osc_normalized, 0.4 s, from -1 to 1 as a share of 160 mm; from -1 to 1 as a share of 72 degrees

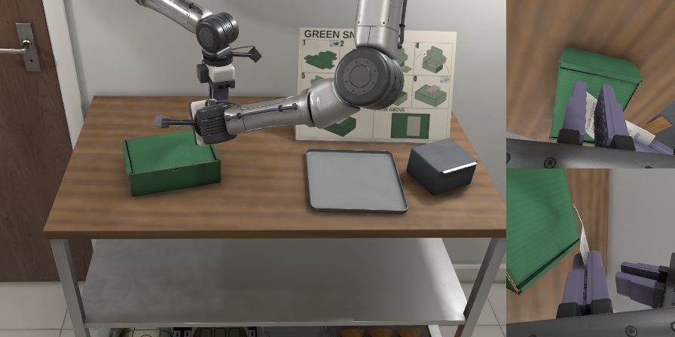R 18 117 173, 77 40 -50, 44 23 87, 0. L 113 85 181, 0 0 -100, -89 -45 0, 12. Base. Camera -1091 -135 903, 79 9 -61, 13 -99 2

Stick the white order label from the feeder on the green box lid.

[-0.003, 0.002, 0.001, 0.000, 0.000, 0.000, 1.00, 0.000, 0.000, 0.000, 0.000, 0.000, 0.000, 0.74, -0.052, 0.318, -0.072]
